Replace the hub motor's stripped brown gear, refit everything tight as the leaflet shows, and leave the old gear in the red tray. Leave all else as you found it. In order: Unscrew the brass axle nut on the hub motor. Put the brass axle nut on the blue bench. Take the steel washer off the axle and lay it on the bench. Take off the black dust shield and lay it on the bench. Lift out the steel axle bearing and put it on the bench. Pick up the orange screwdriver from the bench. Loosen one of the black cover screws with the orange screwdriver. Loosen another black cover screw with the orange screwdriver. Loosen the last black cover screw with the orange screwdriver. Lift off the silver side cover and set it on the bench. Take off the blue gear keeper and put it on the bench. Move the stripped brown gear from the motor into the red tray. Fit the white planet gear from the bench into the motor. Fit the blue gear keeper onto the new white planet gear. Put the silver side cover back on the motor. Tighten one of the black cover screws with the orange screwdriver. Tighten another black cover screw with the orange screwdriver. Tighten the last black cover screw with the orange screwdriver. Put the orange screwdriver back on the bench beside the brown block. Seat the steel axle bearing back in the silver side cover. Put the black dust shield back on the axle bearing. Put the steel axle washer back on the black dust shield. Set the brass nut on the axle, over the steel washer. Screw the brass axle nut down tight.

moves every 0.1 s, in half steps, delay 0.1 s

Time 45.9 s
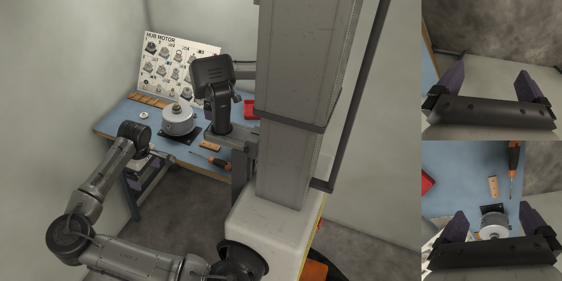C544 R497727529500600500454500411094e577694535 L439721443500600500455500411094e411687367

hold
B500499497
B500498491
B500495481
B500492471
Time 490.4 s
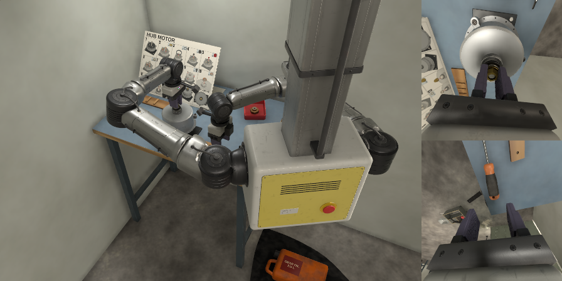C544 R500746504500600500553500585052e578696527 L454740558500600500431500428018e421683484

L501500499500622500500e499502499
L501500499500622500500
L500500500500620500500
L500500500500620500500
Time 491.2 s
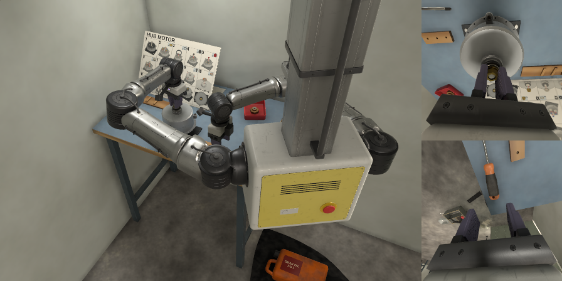C544 R500746503500600500553500585052e578696527 L454741558500600500442500581018e421686484

L500500500500620500500
L500500500500620500500
L500500500500620500500e500502500
L500500500500620500500
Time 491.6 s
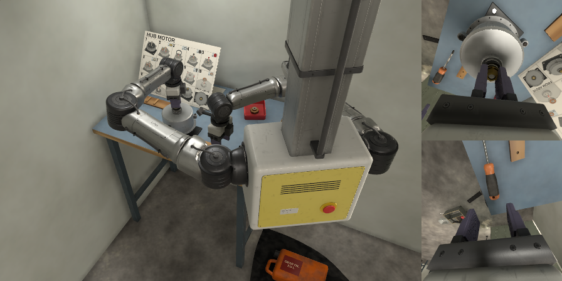C544 R500746503500600500553500585052e578696527 L454741558500600500525500597018e421687484

L500500500500620500500
L500500500500620500500e500502500
L500500500500620500500
L500500500500622500500
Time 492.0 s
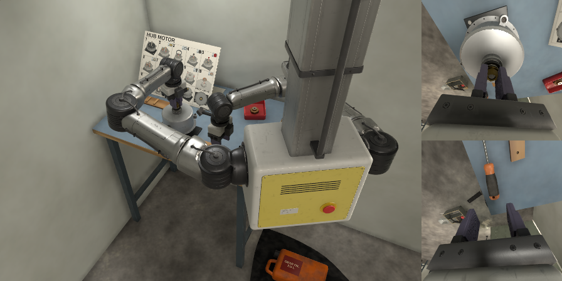C544 R500746503500600500553500585052e578696527 L454741558500600500594500534018e420687484

L500500500500614500500e499504499
L500500500500572500500
L500500500500528500500
hold
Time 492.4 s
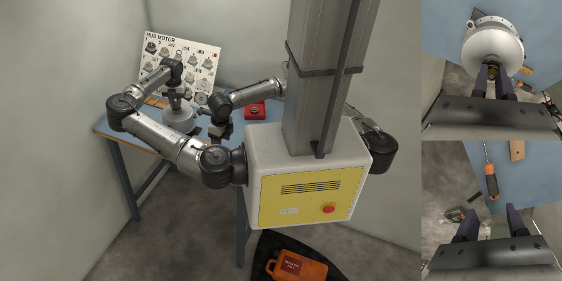C544 R500746504500600500553500585052e578695527 L454741558500600500598500481018e420688484

hold
L500500500500500500510
L500500500500500500509
hold
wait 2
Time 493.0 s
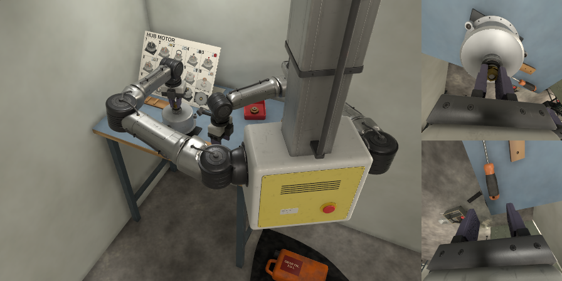C544 R500746503500600500553500585052e578695527 L454741558500600500598500480024e420688484

hold
L500500500500492500500
L500500500500452500500
L500500500500408500500e501494501
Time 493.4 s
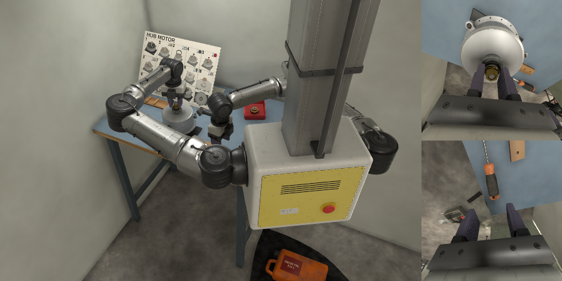C544 R500746503500600500553500585052e578695527 L454741558500600500600500493027e420688484

L500500500500384500500
L500500500500380500500
L500500500500380500500e501494501
L500500500500380500500
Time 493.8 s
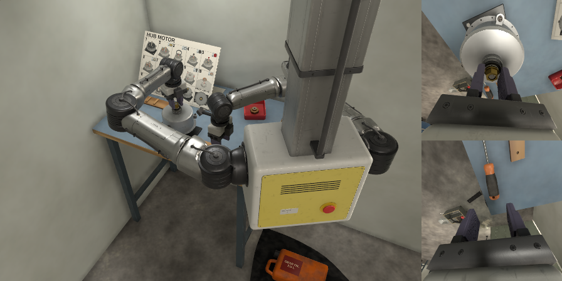C544 R500746503500600500553500585052e578696527 L454741558500600500571500571027e420687484

L500498500500380500500
L500500500500378500500e501494501
L500500500500380500500
L500500500500380500500
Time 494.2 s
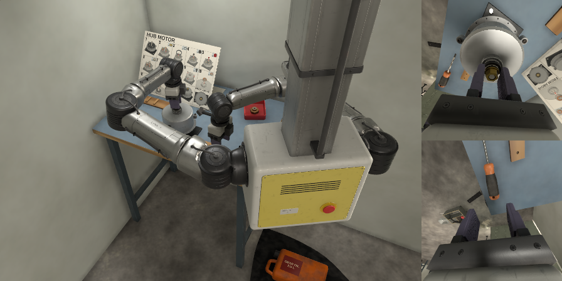C544 R500746503500600500553500585052e578695527 L454741558500600500491500600027e421686484

L500500500500380500500e501494501
L500500500500380500500
L500500500500380500500
L500502500500380500500e501496501
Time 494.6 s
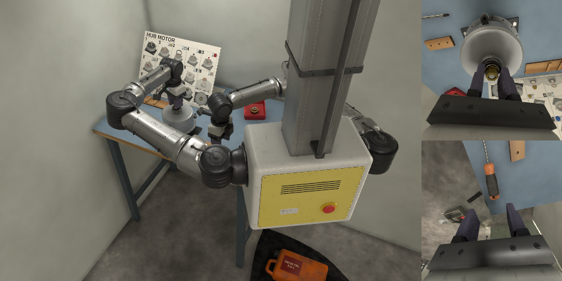C544 R500746504500600500553500585052e578695527 L454741558500600500418500557027e421686484

L500500500500378500500
L500498500500380500500e503492503
L500500500500380500500
L500500500500380500500e503492503
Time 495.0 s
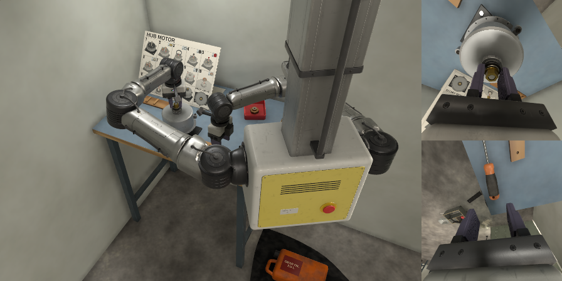C544 R500746503500600500553500585052e578696527 L454741558500600500403500474027e421684484

L500500500500380500500
L500500500500378500500e501490499
L500500500501380499500
L500500500500380500500
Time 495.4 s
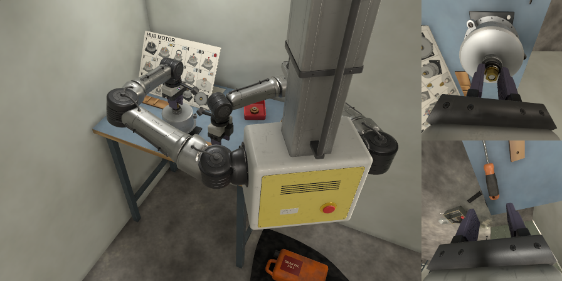C544 R500746504500600500553500585052e578696527 L454741558500600500458500409027e421683484

L500500500500380500500e503492503
L500500500500388500500
L500498500500428500500
L500500500500472500500
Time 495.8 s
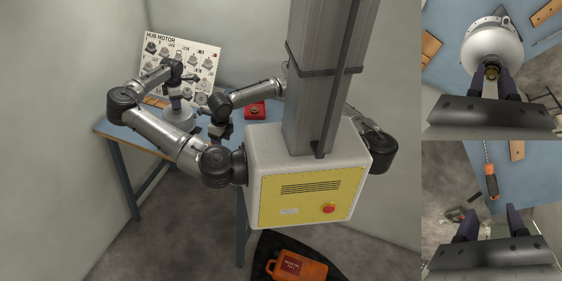C544 R500746504500600500553500585052e578696527 L454741558500600500530500405027e422682485

hold
hold
L500500500500500500473
hold
hold
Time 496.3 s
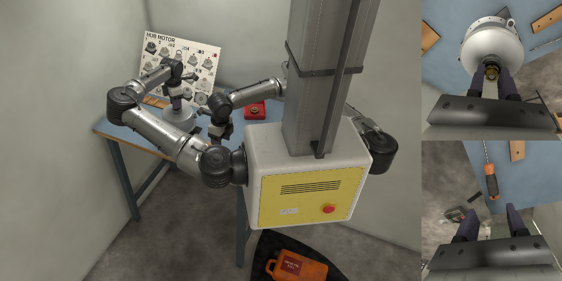C544 R500746503500600500553500585052e578696527 L454741558500600500532500405022e422682485

hold
hold
hold
L500500500500508500500
L500500500500550500500
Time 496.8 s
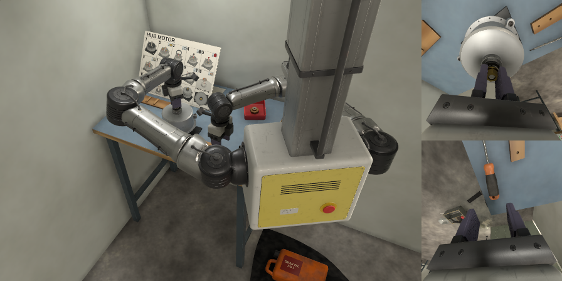C544 R500746504500600500553500585052e578696527 L454741558500600500532500405018e422682485

L500500500500594500500e499502499
L500500500500616500500
L500500500500620500500
L500500500500620500500e499504499
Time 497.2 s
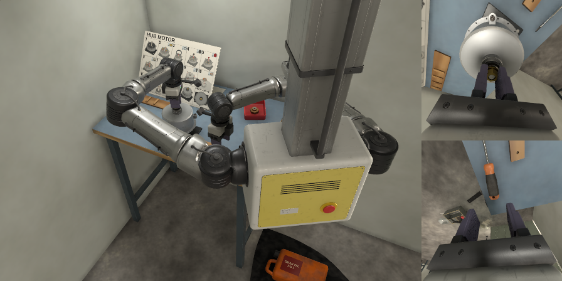C544 R500746503500600500553500585052e578695527 L454741558500600500457500410018e421683484

L500500500500620500500
L500500500500622500500
L500500500500622500500e500502500
L500500500500620500500
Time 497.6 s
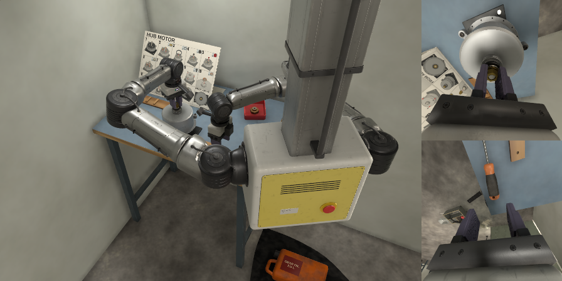C544 R500746503500600500553500585052e578696527 L454741558500600500403500475018e421684484

L500500500500620500500
L500500500500622500500
L500500500500622500500e500500500
L500500500500620500500
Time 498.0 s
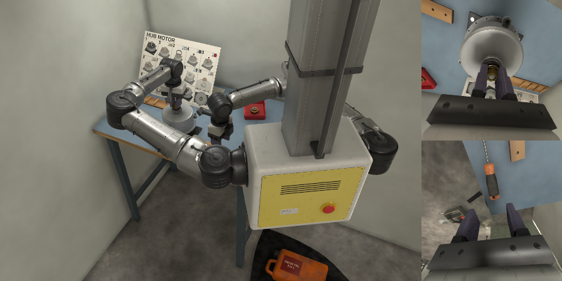C544 R500746503500600500553500585052e579696527 L454741558500600500413500549018e421685484

L500500500500620500500
L500500500500620500500
L500500500500620500500e500500500
L500500500500620500500
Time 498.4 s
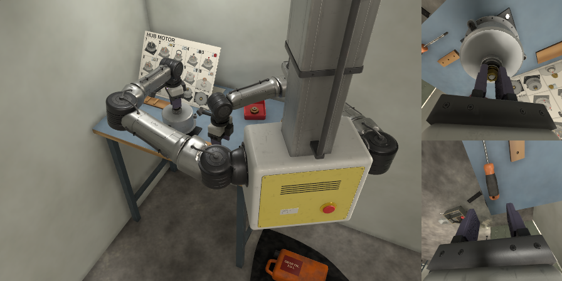C544 R500746504500600500553500585052e579696527 L454741558500600500481500598018e420686484

L500500500500620500500
L500500500500622500500e499506499
L500500500500622500500
L500500500500620500500e500500500
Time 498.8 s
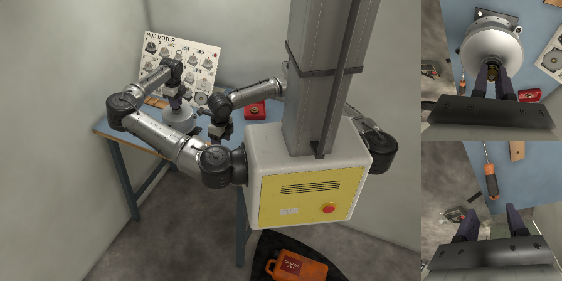C544 R500746504500600500553500585052e578695527 L454741558500600500564500577018e420687484

L500500500500620500500
L500500500500620500500
L500500500500612500500e500502500
L500500500500572500500
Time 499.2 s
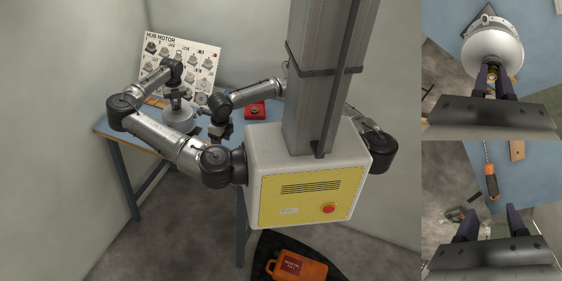C544 R500746504500600500553500585052e578696527 L454741558500600500600500502018e420688484

L500500500500530500500
hold
hold
L500500500500498500510
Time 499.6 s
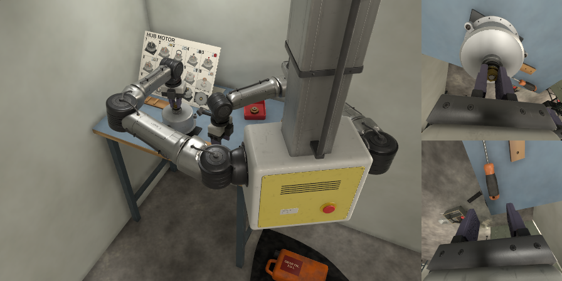C544 R500746503500600500553500585052e578696527 L454741558500600500598500479018e420688484

L500500500500498500509
hold
hold
L500500500500492500500
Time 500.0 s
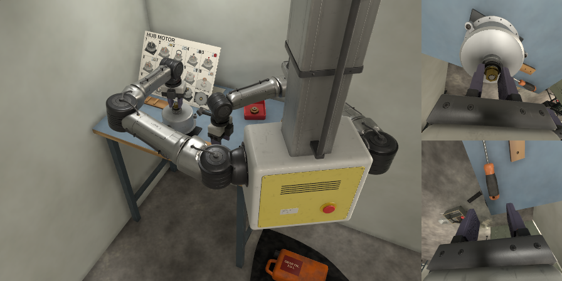C544 R500746503500600500553500585052e578696527 L454741558500600500598500480028e420688484

L500500500500452500500
L500500500500408500500
L500500500500386500500e498494496
L500500500500380500500
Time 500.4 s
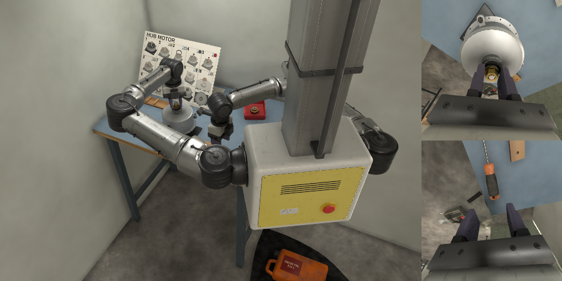C544 R500746503500600500553500585052e578695527 L454741558500600500594500534027e420688484

L500500500500378500500
L500500500500380500500e501496501
L500500500500380500500
L500500500500380500500e503490503
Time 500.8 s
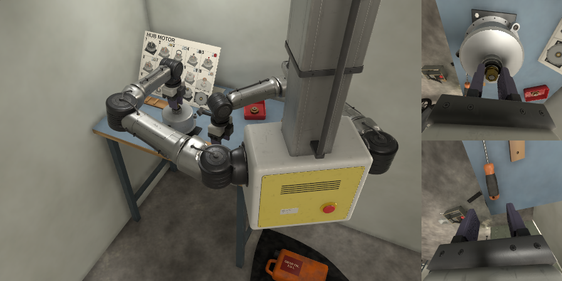C544 R500746503500600500553500585052e578696527 L454741558500600500524500597027e420687484

L500500500500378500500
L500498500500380500500
L500500500500380500500e501494501
L500500500500380500500
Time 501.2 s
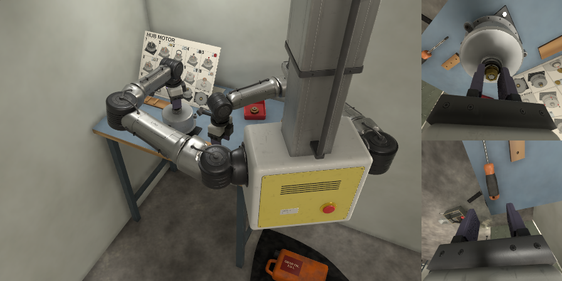C544 R500746503500600500553500585052e578696527 L454741558500600500450500587027e421686484

L500500500500380500500
L499502499499380499500e501494501
L500500500500380500500
L500498500500378500500
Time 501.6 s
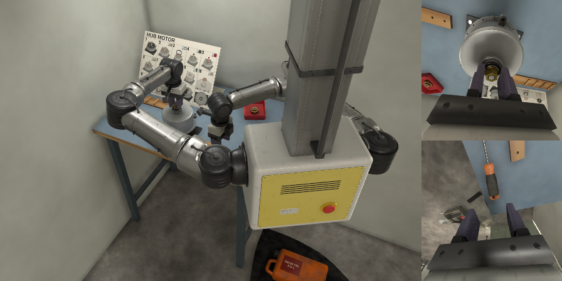C544 R500746503500600500553500585052e578695527 L454741558500600500402500518027e421684484

L500500500500380500500e500494497
L500500500500380500500
L500500500500380500500
L500500500500380500500e501490499
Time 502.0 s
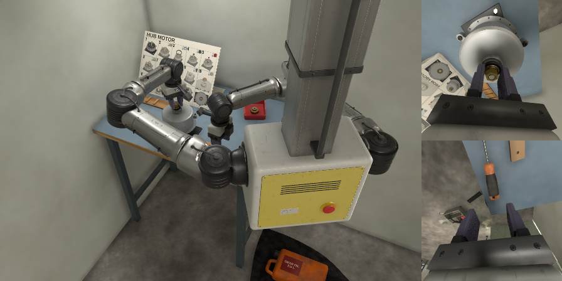C544 R500746503500600500553500585052e578696527 L454741558500600500423500436027e421684485

L500500500500380500500
L500498500500380500500
L500500500500378500500e501496501
L500500500500386500500
